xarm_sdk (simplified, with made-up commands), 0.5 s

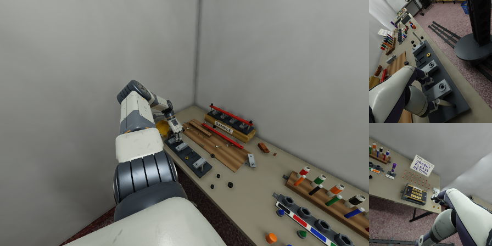R 340 -497 433, 0 0 -100, 100 0 0, 96, tips 15 -12 123, 21 106 124, 4 106 125, -13 107 122, -28 104 102. L 267 664 36, 0 0 -100, -28 96 0, 25, tips 15 -26 124, 24 -66 125, 6 -66 125, -10 -43 56, -22 -42 51. Base. Head 67 36. Camera 85 80 610, 32 74 -59, 92 -40 0
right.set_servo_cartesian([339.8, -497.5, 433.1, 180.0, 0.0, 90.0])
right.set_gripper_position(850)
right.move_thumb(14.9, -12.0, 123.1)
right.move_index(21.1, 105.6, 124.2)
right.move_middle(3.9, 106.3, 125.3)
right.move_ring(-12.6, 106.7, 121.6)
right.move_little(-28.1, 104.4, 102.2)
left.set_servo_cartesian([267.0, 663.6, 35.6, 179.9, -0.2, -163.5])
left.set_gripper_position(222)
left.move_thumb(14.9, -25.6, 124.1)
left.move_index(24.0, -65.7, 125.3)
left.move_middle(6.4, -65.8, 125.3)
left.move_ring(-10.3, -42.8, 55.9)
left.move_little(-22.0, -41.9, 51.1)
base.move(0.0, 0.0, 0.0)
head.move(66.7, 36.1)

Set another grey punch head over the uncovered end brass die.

right.set_servo_cartesian([339.9, -497.3, 433.2, 180.0, 0.0, 90.0])
left.set_servo_cartesian([267.7, 663.3, 34.8, 179.9, -0.2, -163.5])
left.set_gripper_position(332)
left.move_thumb(14.7, -20.7, 124.2)
left.move_index(24.0, -72.6, 125.4)
left.move_middle(6.6, -73.3, 125.4)
left.move_ring(-10.2, -40.8, 60.0)
left.move_little(-22.0, -40.9, 54.1)
base.move(0.1, 0.0, 0.0)
head.move(66.6, 36.1)
